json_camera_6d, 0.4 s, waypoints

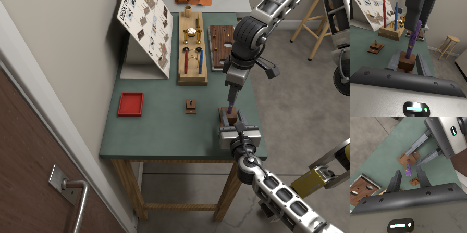R 178 -71 757, 1 60 80, -44 72 -53, 40. L 180 -7 799, -5 -69 72, 100 -5 2, 41. Base. Camera 1553, -1 -59 -80
{"right": {"position": [0.178, -0.071, 0.757], "rotation": [0.899, 0.345, -0.271, -0.439, 0.725, -0.531], "gripper": 0.040}, "left": {"position": [0.180, -0.007, 0.799], "rotation": [-0.021, -0.724, -0.689, 0.998, -0.053, 0.025], "gripper": 0.041}, "base": [0.000, 0.000, 0.000]}

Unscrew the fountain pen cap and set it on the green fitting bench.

{"right": {"position": [0.179, -0.057, 0.776], "rotation": [0.899, 0.345, -0.270, -0.438, 0.724, -0.532], "gripper": 0.040}, "left": {"position": [0.179, -0.027, 0.819], "rotation": [-0.022, -0.725, -0.689, 0.998, -0.055, 0.026], "gripper": 0.041}, "base": [0.000, 0.000, 0.000]}
